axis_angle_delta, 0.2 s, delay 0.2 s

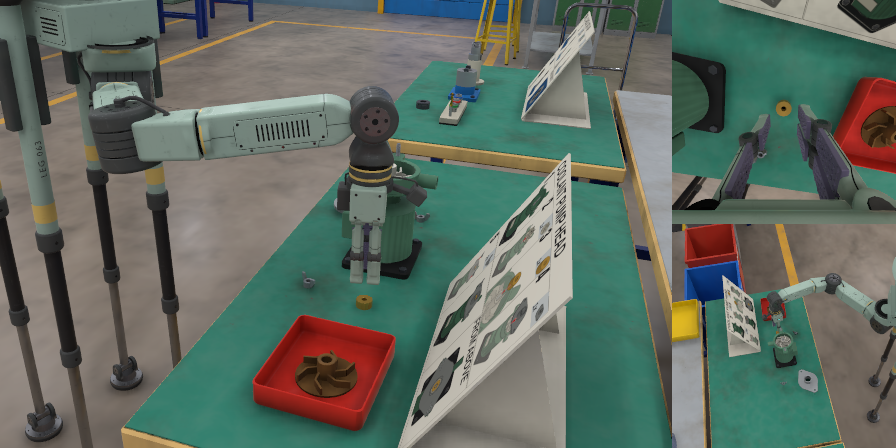R 821 2 76, 1 0 -100, 53 -85 0, 35. Base. Camera 1318 -735 585, -54 71 -44, 79 62 3

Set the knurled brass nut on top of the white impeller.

position: 0.0 0.1 -0.9; rotation: -0.55 0.79 0.25 0.5
base: 0.0 0.0 0.0
